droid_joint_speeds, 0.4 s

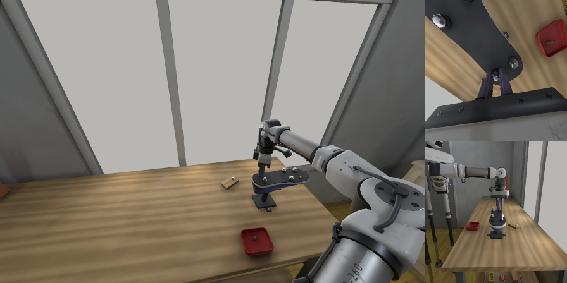R joints 51 109 -94 84 -71 88 125, 807 -80 178, 0 0 -100, -100 5 0, 15. Torso joints 610. Base. Camera 258 21 628, 85 20 -49, 23 -97 0

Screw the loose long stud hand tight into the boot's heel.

[0.00, 0.04, -0.05, 0.00, 0.05, -0.03, 0.86, 0.73, -0.002, 0.000, 0.000, 0.000]
